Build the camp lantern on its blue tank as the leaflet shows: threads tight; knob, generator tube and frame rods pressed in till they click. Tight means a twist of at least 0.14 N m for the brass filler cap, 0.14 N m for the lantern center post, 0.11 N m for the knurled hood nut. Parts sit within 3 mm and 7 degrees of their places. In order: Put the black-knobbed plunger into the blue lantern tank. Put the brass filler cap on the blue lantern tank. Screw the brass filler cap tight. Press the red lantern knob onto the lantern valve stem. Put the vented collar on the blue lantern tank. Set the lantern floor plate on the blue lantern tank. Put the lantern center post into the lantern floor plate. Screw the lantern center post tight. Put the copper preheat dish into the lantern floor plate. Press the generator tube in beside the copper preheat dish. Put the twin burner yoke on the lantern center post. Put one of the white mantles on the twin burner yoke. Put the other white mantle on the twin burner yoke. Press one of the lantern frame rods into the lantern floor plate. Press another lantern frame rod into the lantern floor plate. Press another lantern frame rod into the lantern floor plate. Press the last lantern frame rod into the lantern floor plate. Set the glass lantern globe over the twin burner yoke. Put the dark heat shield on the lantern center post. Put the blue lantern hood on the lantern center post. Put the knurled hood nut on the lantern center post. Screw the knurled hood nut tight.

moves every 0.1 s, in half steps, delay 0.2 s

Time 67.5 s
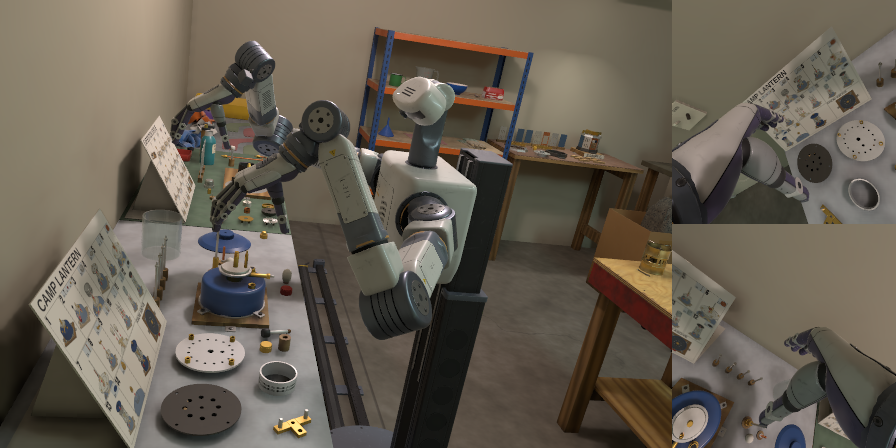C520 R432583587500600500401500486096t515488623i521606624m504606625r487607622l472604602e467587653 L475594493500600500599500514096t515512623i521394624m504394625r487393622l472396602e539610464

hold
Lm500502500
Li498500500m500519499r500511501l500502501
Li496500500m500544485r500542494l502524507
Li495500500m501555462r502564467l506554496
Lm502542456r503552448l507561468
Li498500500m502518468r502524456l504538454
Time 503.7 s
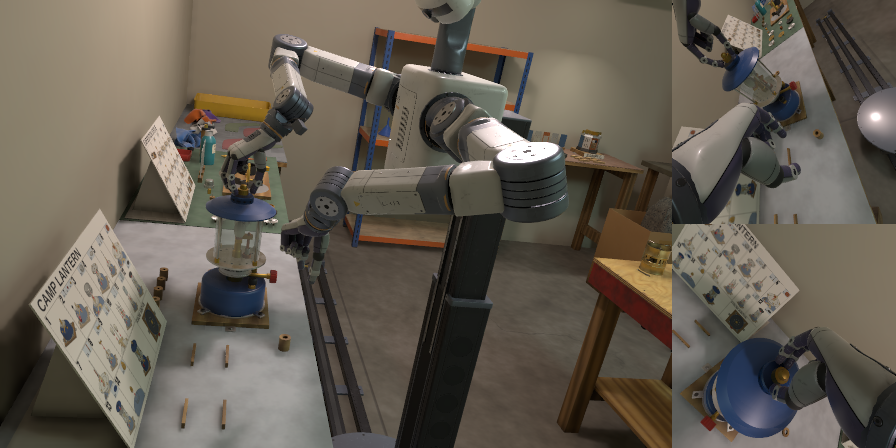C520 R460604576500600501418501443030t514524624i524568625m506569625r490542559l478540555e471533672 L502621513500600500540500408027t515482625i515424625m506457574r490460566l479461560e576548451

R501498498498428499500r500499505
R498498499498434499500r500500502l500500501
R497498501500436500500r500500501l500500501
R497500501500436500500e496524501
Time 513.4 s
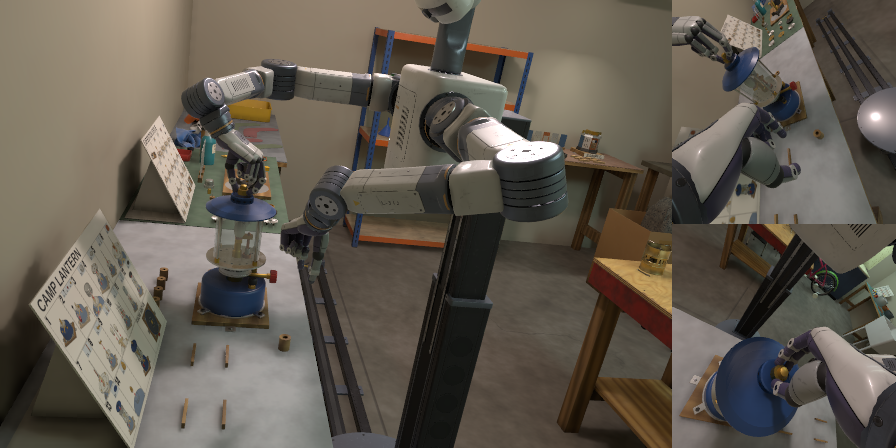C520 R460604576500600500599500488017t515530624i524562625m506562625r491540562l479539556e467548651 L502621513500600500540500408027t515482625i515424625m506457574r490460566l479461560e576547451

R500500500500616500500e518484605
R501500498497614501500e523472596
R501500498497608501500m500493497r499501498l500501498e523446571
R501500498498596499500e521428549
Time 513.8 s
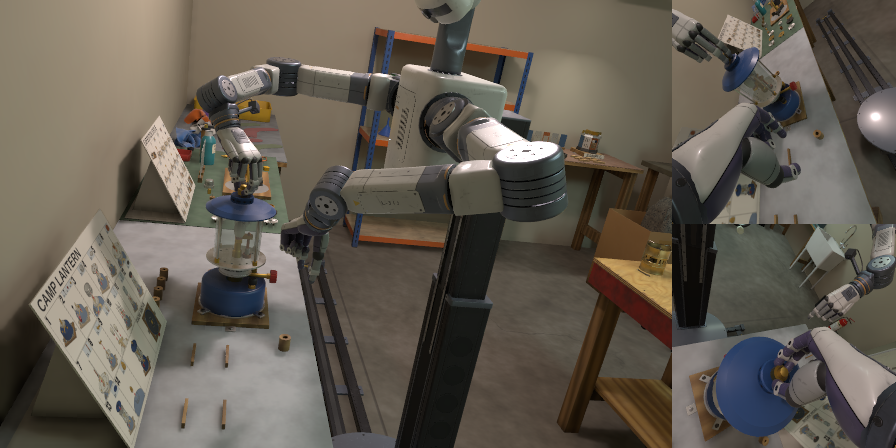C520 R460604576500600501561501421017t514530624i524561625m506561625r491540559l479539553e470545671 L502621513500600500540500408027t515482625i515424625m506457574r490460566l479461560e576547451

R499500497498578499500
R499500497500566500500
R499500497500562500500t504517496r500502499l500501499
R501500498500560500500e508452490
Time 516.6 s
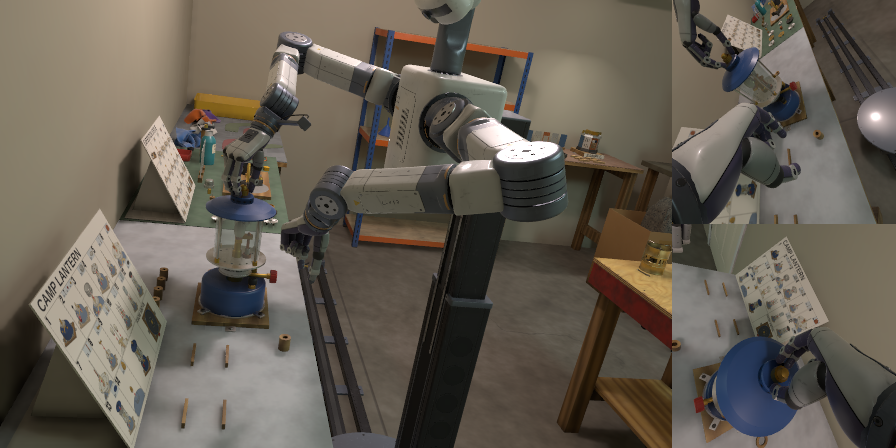C520 R460604576500600501449501414030t515524624i524568625m506569625r490540561l479539556e474531677 L502621513500600500540500408027t515482625i515424625m506457574r490460566l479461560e576548451

R497500501499436497500r500500502l501500501e497514501
R498500499499436497500r500500502
R500500500498436499500r500500502
R502502501500426500500
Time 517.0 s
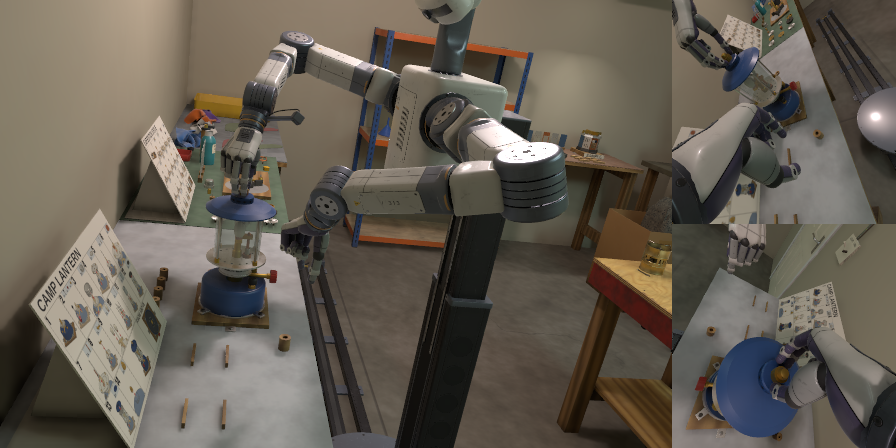C520 R459604576500600501494501400029t515525624i524569625m506569625r490540564l479539559e473534677 L502621513500600500540500408027t515482625i515424625m506457574r490460566l479461560e576548451

R500500500500410500500e482552458
R500500500500396500500
R501500498500390500500e477530418
R501500498500386500500
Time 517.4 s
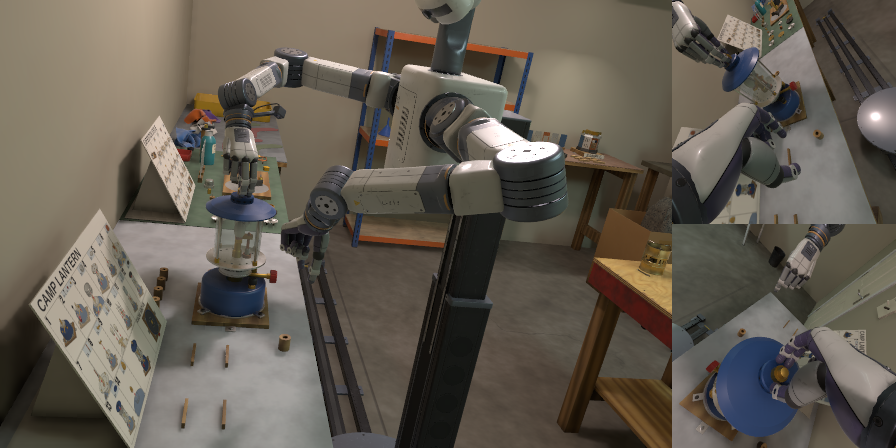C520 R460604576500600500549500413029t515525624i524569625m506569625r490540566l479539559e470545670 L502621513500600500540500408027t515482625i515424625m506457574r490460566l479461560e576548451

R500500500502386501500
R500502500502392501500e492500398
R500500500502410501500
R499500502502438501500
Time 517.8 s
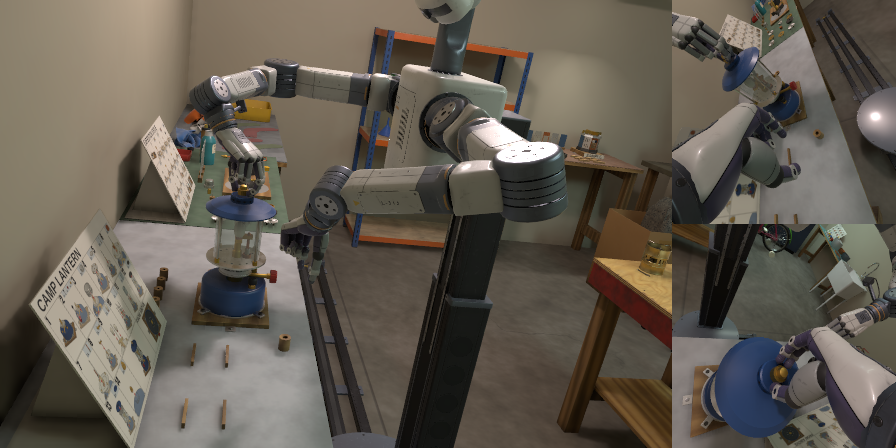C520 R460604576500600499597500474029t515525624i524569625m506569625r490540566l479539559e467548650 L502621513500600500540500408027t515482625i515424625m506457574r490460566l479461560e576548451

R499500502502470501500
R497500501501490503500
hold
hold
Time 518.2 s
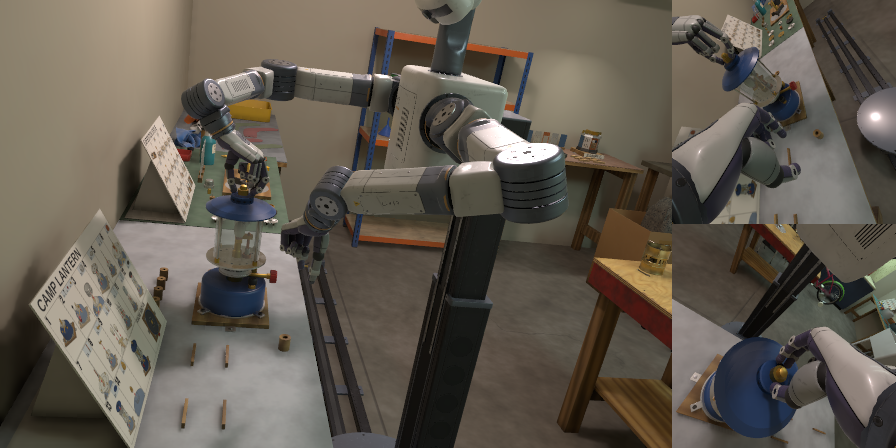C520 R460604576501600499599499511029t515525624i524569625m506569625r490540566l479539559e467548643 L502621513500600500540500408027t515482625i515424625m506457574r490460566l479461560e576548451

hold
Rt500505500i500496500m500496500
hold
Rt500505500i500495500m500496500
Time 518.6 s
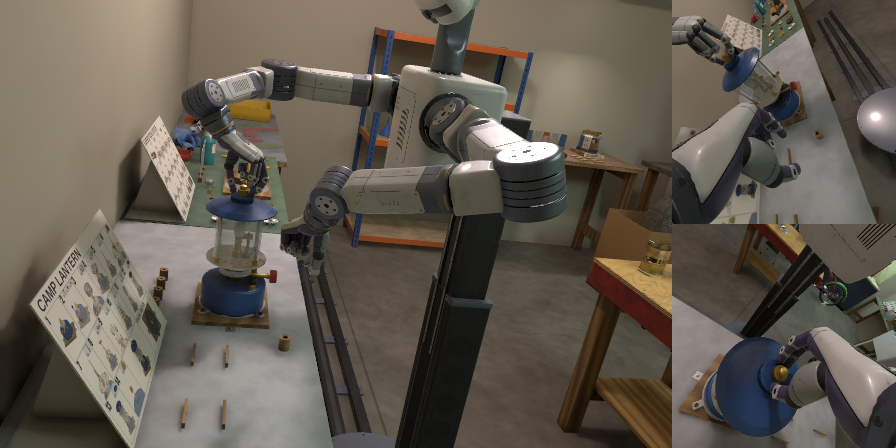C520 R460604576500600499599500512029t515525624i524568625m506569625r490540566l479539559e467548643 L502621513500600500540500408027t515482625i515424625m506457574r490460566l479461560e576548451

Rt500500499i500495500m500495500
Rt500499500i500495500
Rt500501500i500499500m500501500
Rt501509498i499498499m500499499
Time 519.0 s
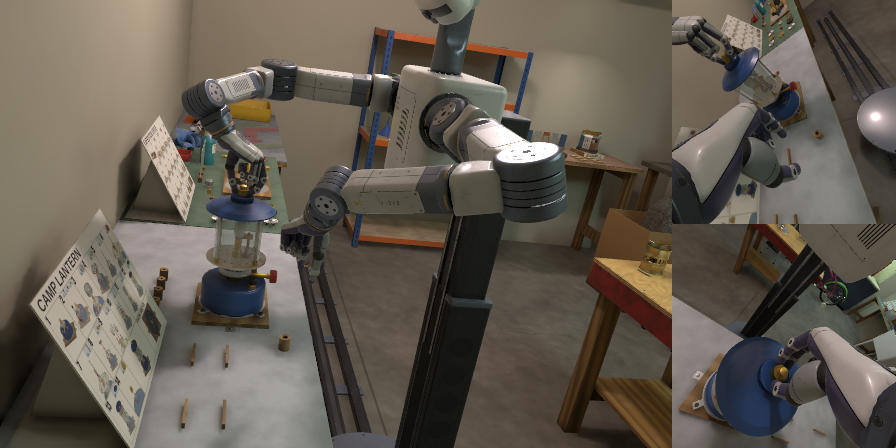C520 R460604576500600499599500512021t515528624i524563626m506564625r490540566l479539559e467548643 L502621513500600500540500408027t515482625i515424625m506457574r490460566l479461560e576548451

Rt502516496i499496498m500496498r500500497l500500498
R500502500500504500500t502519494i499492497m499493497
R502500501500524500500t502517495l501500497
R502500501500552500500m499492497r500500497e499498546
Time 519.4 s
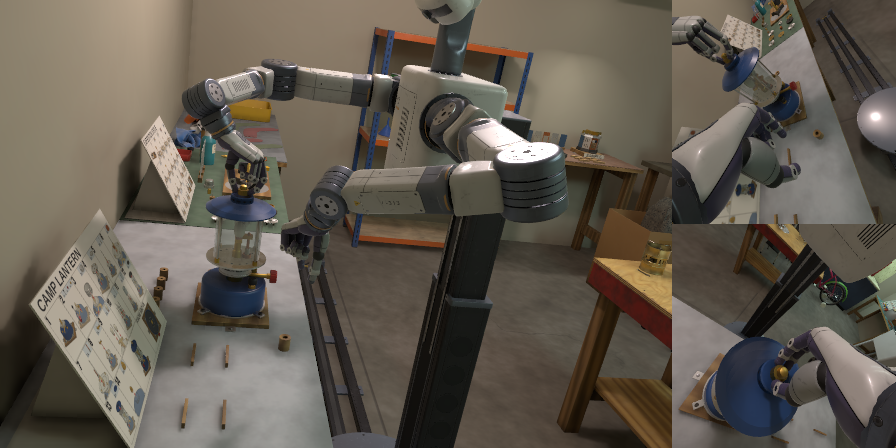C520 R459604576500600500599500511018t515530624i524563625m507564625r490540564l479539558e467548643 L502621513500600500540500408027t515482625i515424625m506457574r490460566l479461560e576548451

R502500501500582500500l501501498
R502500501500602500500i498492498m500494498r500500497l500500498e506496595
R502500501498612499500r500500497l500500498
R503500499498614499500e518482599
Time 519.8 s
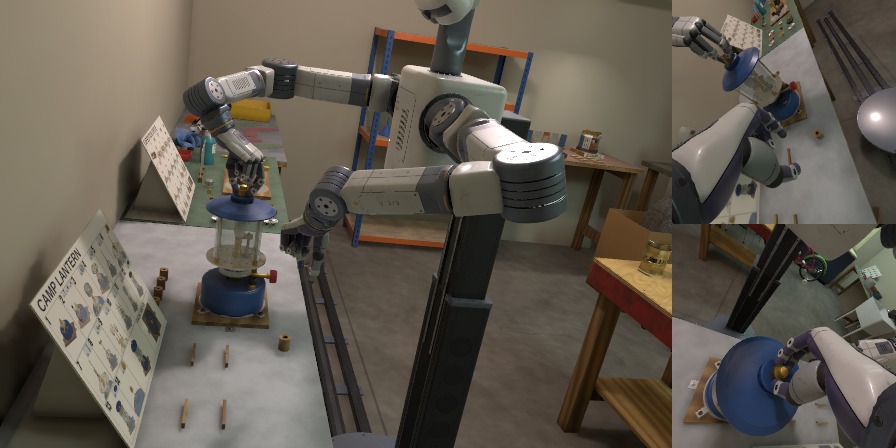C520 R459604576499600501595501468017t514531624i524562625m505562624r491540561l479540555e467547656 L502621513500600500540500408027t515482625i515424625m506457574r490460566l479461560e576548451

R501500498498612499500r500501497l500501498
R501500498497610501500e523440569
R501500498497594501500
R501500498498576499500r499501499l500501499e516428516
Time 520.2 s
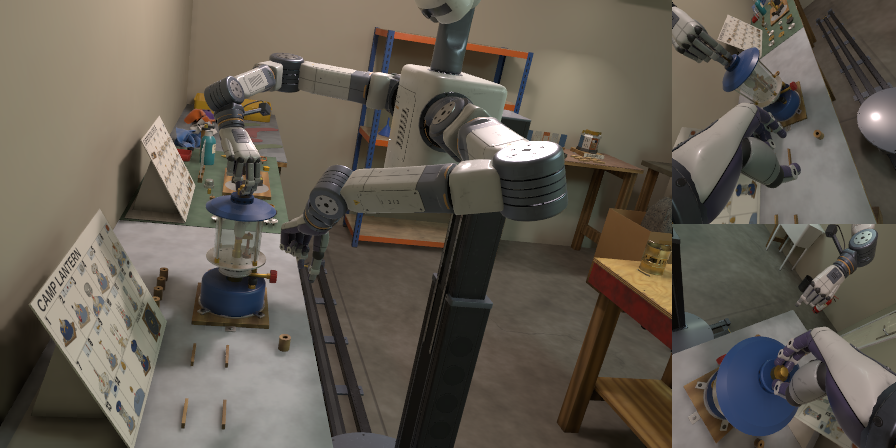C520 R459604576500600501543501410017t514530624i524562625m506562624r491541558l479540553e471541674 L502621513500600500540500408027t515482625i515424625m506457574r490460566l479461560e576548451

R499500496500564500500
R499500497500560500500
R501500498500558500500r500501499l500501499e508452488
R501500496500558500500e500496500
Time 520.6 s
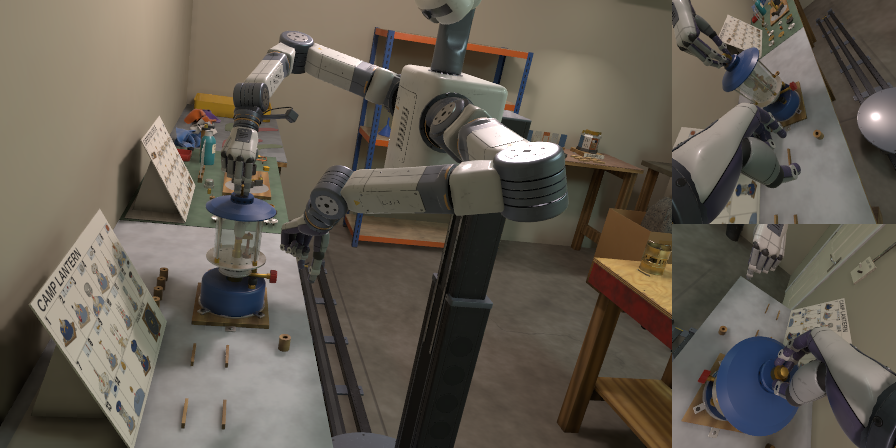C520 R460604576500600501490501401017t514530624i524562625m506562624r490542557l478541552e474525675 L502621513500600500540500408027t515482625i515424625m506457574r490460566l479461560e576548451

R499500496500558500500e492536506
R499500497500562500500e488552504
R499500497500576500500
R499500497502590501500
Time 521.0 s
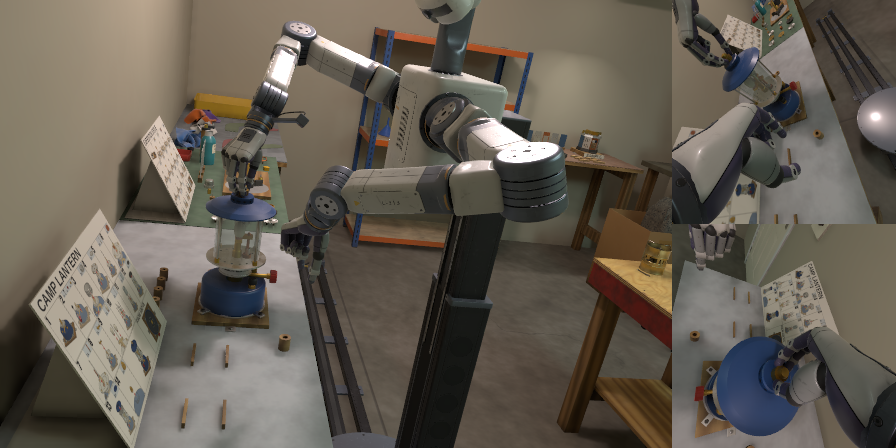C520 R460604576500600500451500413016t513530624i524561625m505562625r490542556l478542551e474529676 L502621513500600500540500408027t515482625i515424625m506457574r490460566l479461560e576548451

R497500497502604501500
R497500497502610501500e477508406
R497500497501602503500t505517495r500501500
R497500497501584503500
